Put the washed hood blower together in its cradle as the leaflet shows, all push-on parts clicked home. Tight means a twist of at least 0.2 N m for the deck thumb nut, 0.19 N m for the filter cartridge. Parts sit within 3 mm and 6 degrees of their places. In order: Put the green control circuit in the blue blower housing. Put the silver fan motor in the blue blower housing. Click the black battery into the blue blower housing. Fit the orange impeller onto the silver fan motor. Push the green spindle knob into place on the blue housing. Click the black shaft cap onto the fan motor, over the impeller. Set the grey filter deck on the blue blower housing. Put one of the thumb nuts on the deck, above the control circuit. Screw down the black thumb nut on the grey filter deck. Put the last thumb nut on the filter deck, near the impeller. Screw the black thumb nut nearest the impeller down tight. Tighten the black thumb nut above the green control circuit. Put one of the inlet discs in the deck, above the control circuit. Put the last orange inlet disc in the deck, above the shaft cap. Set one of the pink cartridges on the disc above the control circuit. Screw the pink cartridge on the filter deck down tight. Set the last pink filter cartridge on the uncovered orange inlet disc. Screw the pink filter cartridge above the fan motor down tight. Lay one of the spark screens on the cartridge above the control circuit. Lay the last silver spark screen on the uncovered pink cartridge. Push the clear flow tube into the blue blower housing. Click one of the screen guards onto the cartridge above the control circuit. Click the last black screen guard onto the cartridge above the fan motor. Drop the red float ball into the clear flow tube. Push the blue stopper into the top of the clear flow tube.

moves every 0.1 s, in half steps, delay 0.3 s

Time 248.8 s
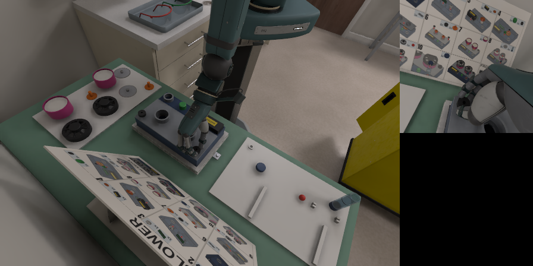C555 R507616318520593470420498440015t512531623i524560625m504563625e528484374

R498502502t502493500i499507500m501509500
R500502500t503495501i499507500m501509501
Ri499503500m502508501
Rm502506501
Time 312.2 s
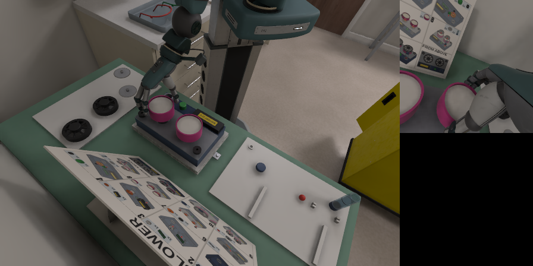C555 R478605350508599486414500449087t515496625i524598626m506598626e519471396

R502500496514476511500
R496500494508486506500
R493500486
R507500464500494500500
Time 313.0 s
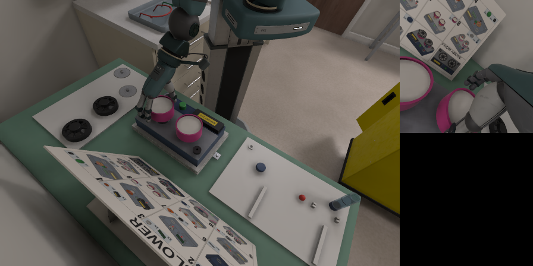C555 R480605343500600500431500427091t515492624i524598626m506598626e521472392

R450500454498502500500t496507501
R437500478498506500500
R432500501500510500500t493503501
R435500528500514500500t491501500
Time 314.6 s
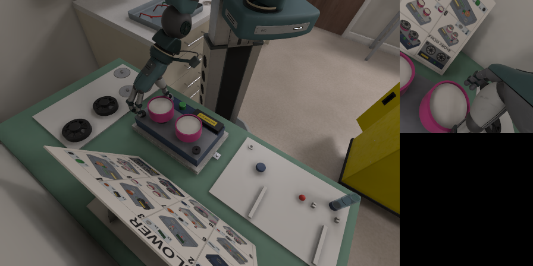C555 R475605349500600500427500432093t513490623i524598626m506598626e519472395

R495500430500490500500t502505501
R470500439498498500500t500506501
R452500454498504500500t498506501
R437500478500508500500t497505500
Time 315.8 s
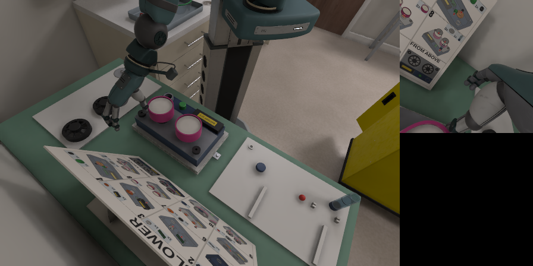C555 R458606340500600500424500435081t514502625i524598626m506598626e513479391

R565502526502494500500
R570500499502488500500t507495500
R569500475500486500500t507498501
R556500452500484500500t507501501
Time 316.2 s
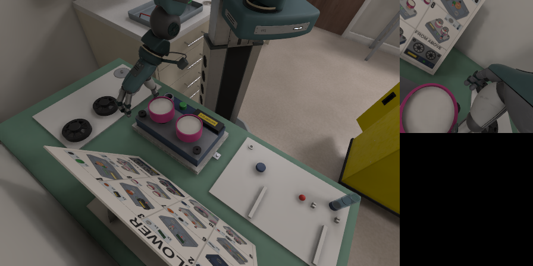C555 R466606351500600500423500437089t509494623i524598626m506598626e514474396

R540502437500484498500t505504501
R517502431500488498500t504506501
R493500430500492500500t502507501
R470500439t500507501
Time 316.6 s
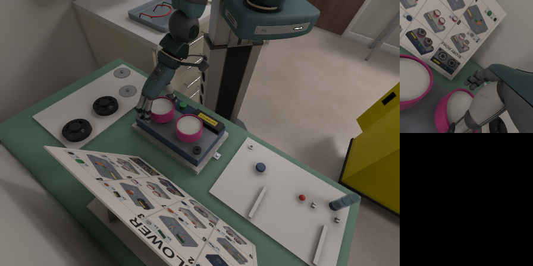C555 R479606343500600500431500427095t516488623i524598626m506598626e521473392

R452500454500502500500t497507501
R437500478500508500500t496506501
R430500503500510500500t494504501
R435500530500512502500t493502500
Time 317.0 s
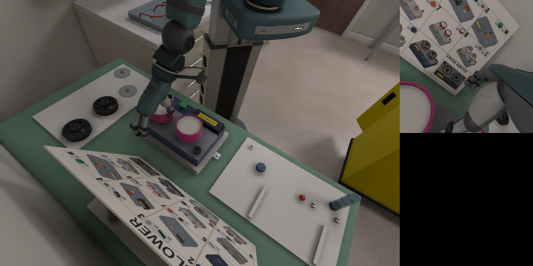C555 R474606330500600500434501425088t521495624i524598626m506598626e519477387

R444500548498514502500t493499500
R464502563498516500500t496496499
R483502571500514500500t498495499
R509500572502508500500t499493499
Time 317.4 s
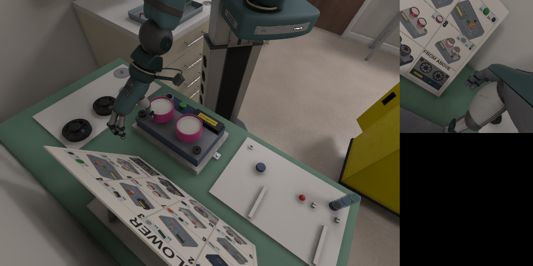C555 R460606335500600500427500432082t515501625i524598626m506598626e513480389

R532500565500504500500t501491499
R552500546500500500500t503491499
R559500528500496500500t505492499
R542500514t507495499
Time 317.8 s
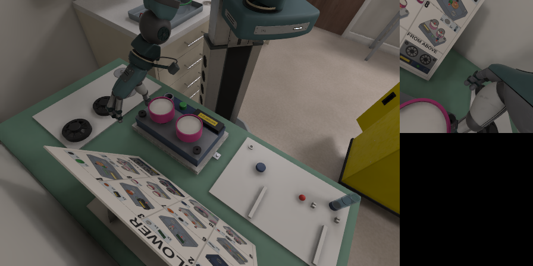C555 R460607347500600500422500437083t510500625i524598626m506598626e512477394

Rt508498500
hold
Rt504502501
R504500498t503503501
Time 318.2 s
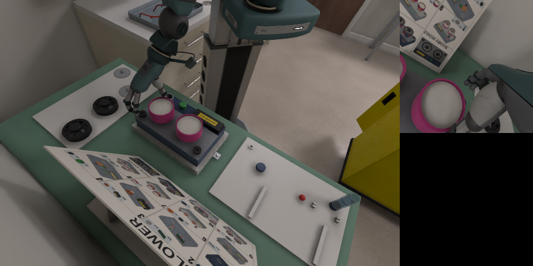C555 R469607352500600500423499436092t513491623i524598626m506598626e516473396

R529500485500492500500t503504501
R551500470500486500500t503505501
R552500450500484500500t504507501
R540502435500484500500
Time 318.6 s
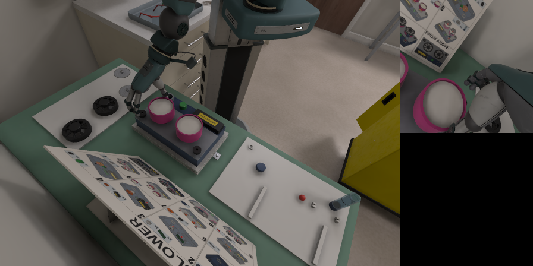C555 R470607352500600500424500435093t515490623i524598626m506598626e516473396

R517502429500486500500t502508502
R493500430500490500500
R468500439t498507502
R450500454498502500500t496507501
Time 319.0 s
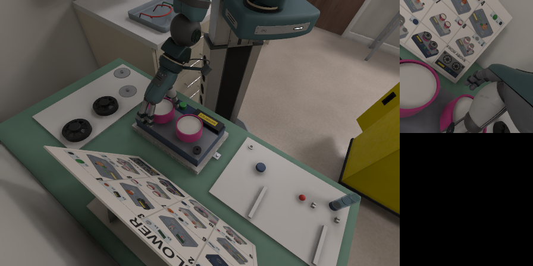C555 R480607339500600500433500426090t519493624i524598626m506598626e521474390

R437500476498508500500t494505501
R430500499500510500500t493502500
R435500526500512500500t494499499
R444500548500514500500t496496499
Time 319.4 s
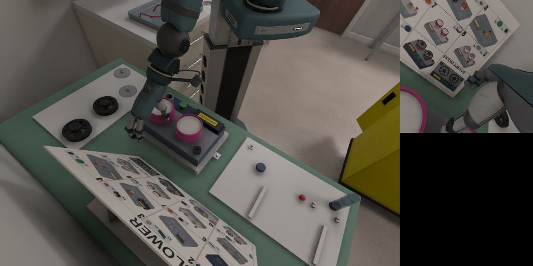C555 R472607330500600500433500426084t520499625i524598626m506598626e519478387

R464500563498514502500t499495499
R483500571498514502500t500494499
R509500572500510500500t501493499
R532500563t501491499
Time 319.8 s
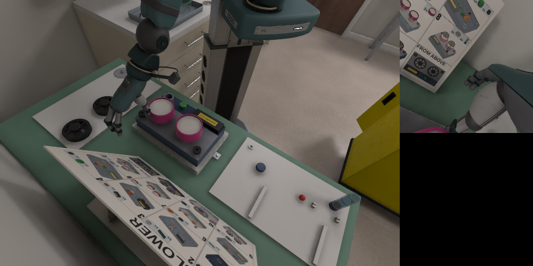C555 R459607336500600500426501433082t514501625i524598626m506598626e513480389

R552500546t503490499
R565500524500496500500t505491499
R570500499500490500500t508495499
R567500480502484500500t509499500
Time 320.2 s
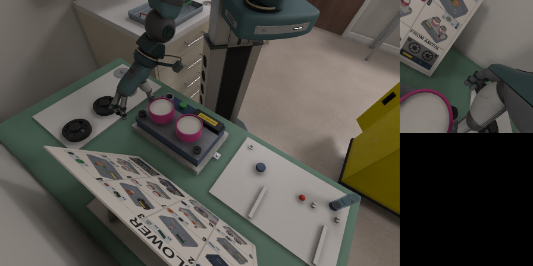C555 R462607350500600500422500437086t510497625i524598626m506598626e513476395

R549504484506478504500t507502500
R528504497510476508500t504503500
R516502503512474512500t499504501
R508500500511472514500t497504501
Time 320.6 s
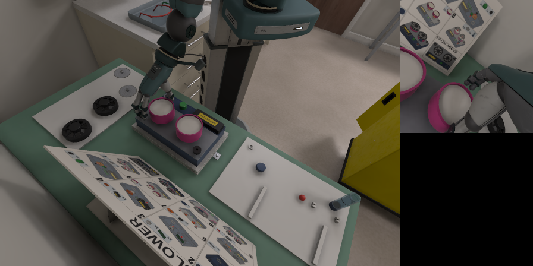C555 R477607349498600501430499429093t518490623i524598626m506598626e519473394

R506502498511474514500
R504502498509476514500
R502500498506484508500t499501500
hold
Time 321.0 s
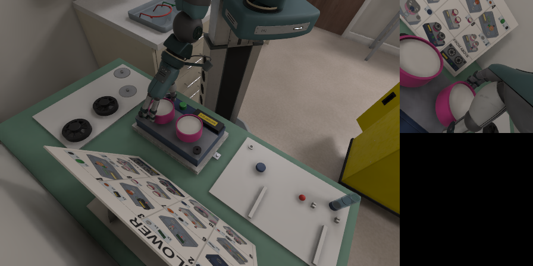C555 R479608349486599509446500416088t516495624i524598626m506598626e520473393

hold
R500500500500500500500
Rt500505500i500496500m500496500
hold
Rt500505500m500496500
Rt499505500i500497500m500495500
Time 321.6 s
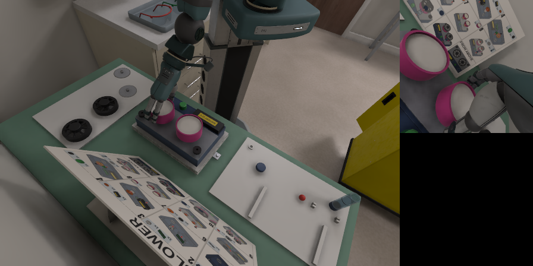C555 R479608349482598510452500413087t515496624i524598626m506598626e520473392

Rt499505500i500497500
Rt499500500i500497500m500495500
Rt500503500i500501500m500499500
Rt500510501i500498501m500496500
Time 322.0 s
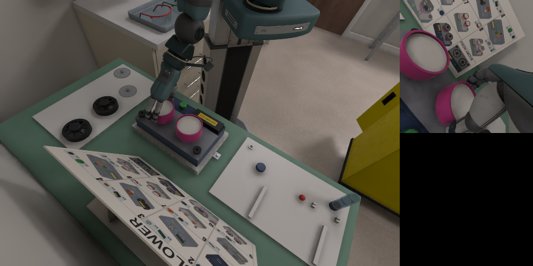C555 R479608349482598510452500413078t516501624i524593626m506594626e520473392

Rt501517500i500495500m500494499
Rt501518500i499493500m500493499
Rm500492499
Ri499493501
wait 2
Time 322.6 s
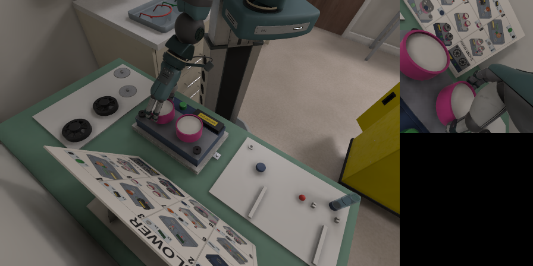C555 R479608350482598510452500413074t515503625i524592626m506592625e520473392

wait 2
R500500500498502500500
R498500500494512494500
R498500500492522488500
R496500502491526486500
R496500502489526486500
R498500502489528486500
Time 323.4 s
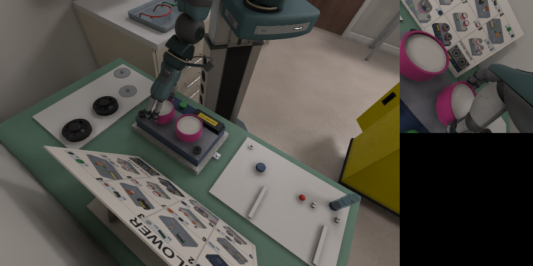C555 R479608349484598509448500414074t515503624i524592626m506592625e520473393

R498500502487528485500
R498502502486526487500
R498502502486526489500
R498500502486526489500
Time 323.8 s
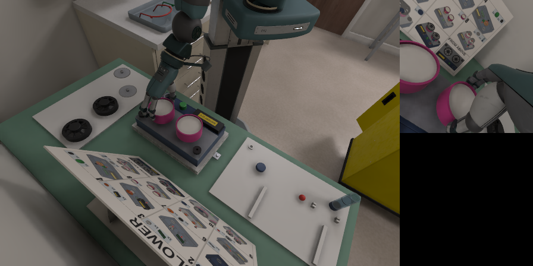C555 R479608350496600503433500426073t515503624i524592626m506592625e519473393

R498502502484526489500
R498502504484526489500
R498500504484526489500
R500502502490516494500
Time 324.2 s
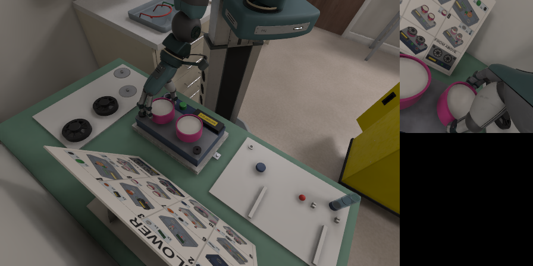C555 R479608350505600493420500441073t515503624i524592626m506592625e518473394

hold
R500500500
hold
hold
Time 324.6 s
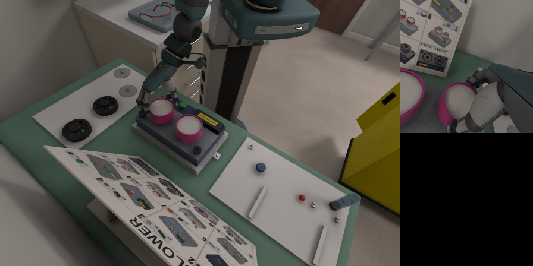C555 R478608350509598481411500455073t515503624i524592626m506592625e517473394

Rt501508500i500497500m500496500
Rt499500500i499500500m500499500
Rt500498500i500502500m500502500
Rt500496500i500504500m500504500
Rm500504500
Ri500501500
Rt500498500m500502500
hold
Ri500501499
hold
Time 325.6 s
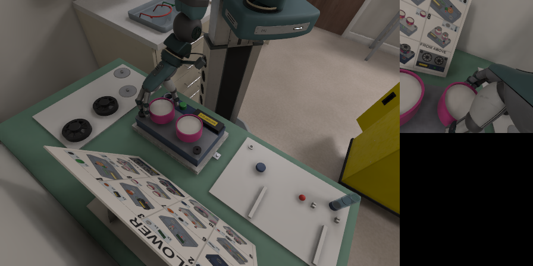C555 R478608350509598481411500455084t515497624i524595626m506597625e517473394

hold
Ri500501500
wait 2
R502500496514478509500
R502500494525456517500
R502498494529448523500
R504498494527448525500
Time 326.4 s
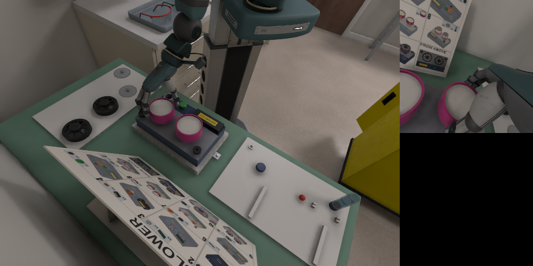C555 R478608350509598483412500453085t515497624i524597625m506597625e518473394

R506500494525448527500
R506502496521450527500
R506502498513470519500
R504500500504490506500
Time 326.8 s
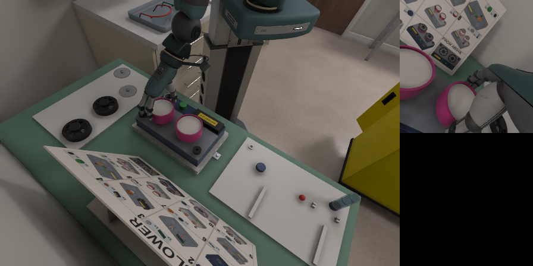C555 R478608350496600502432499426085t515497624i524597625m506597625e519473393

hold
R500500498500500500500
Rt500506500i500495500m500494500
hold
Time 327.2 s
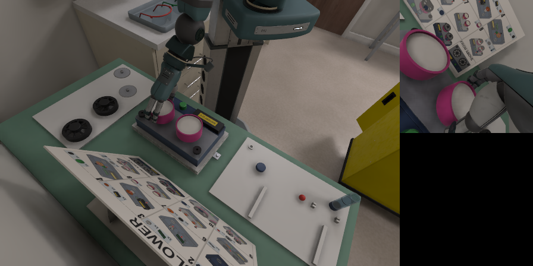C555 R479608350482598510451500413085t515497624i524597625m506597625e520473392

Ri500495500
Rt500499500i500495500m500499500
Rt500504500i500498500m500498500
Rt500510500i500496500m500495500
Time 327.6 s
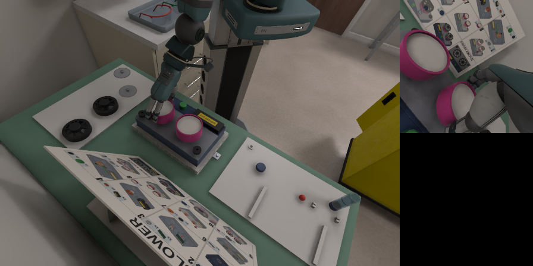C555 R479608349482598510451500413077t515500624i524592625m506592625e520473392

Rt501518501i499494501m500492500
Rt501518500i499492501m500492500
R500498500t501519500i499491501m500490500
hold
Rt500518500
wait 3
R500500500500502498500
R498500502496510494500
R496498502492520488500
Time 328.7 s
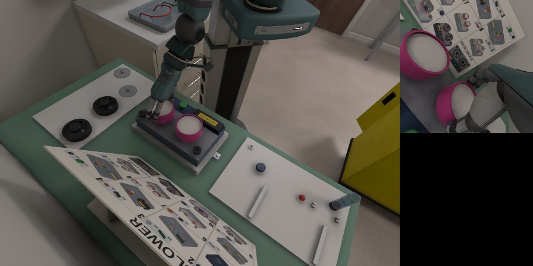C555 R479608349482598510451500413073t515503624i524591626m506591625e520473392

R496498502489526484500
R496500504489528484500
R496500504489528486500
R496500504489526486500
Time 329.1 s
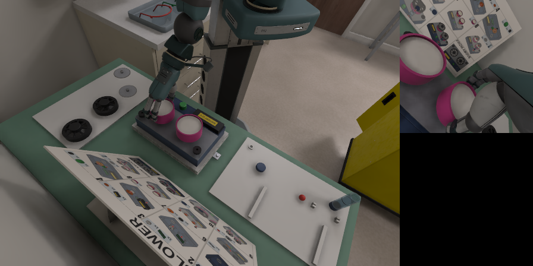C555 R479608349489599508443500418073t514503624i524591626m506591625e520473393

R496500504486526487500t504518500
R496500506486528487500
R496500506484528487500
R498500506484528489500t506518500
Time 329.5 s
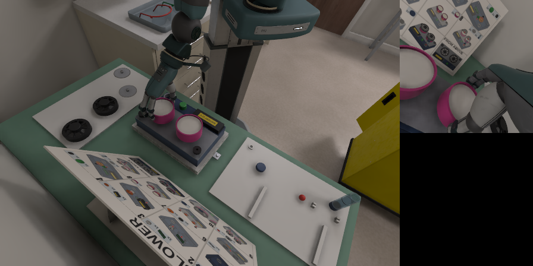C555 R479608349500600500428500431073t512503624i524591626m506591625e519473393

R498500506484528489500
R496500506484526489500
R498500506490516494500t508518500m499490499
hold
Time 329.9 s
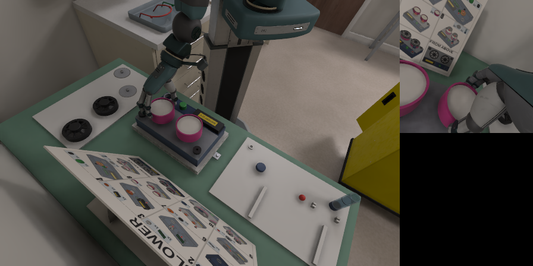C555 R479608349507599487416499446073t512503624i524590626m507592625e518473394

hold
Rt506514500i499494500m499492500
Rt502505500i500498500m500497500
R498500504t499499500i500501500m500501500
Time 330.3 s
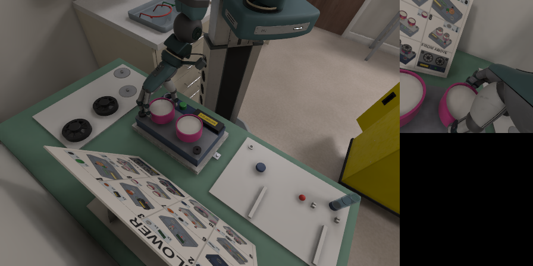C555 R479608349509598481411500454073t513503624i524590626m506592625e518473394

Rt499497500i500503500m500503500
Rt499496500i500504500m500504500
hold
Rt501497500i500501500
Rt502498500i499501500
hold
Rt502499500i499501500
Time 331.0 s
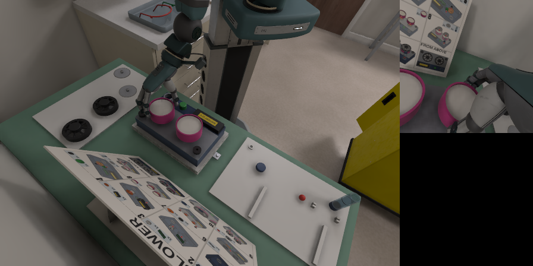C555 R478608350509598481411500455082t512499624i525595626m507596625e517473394

Ri500501500
Rt501500500
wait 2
R500500498514480509500
R502498494527456517500
R504498492529448523500
R504498494527448525500
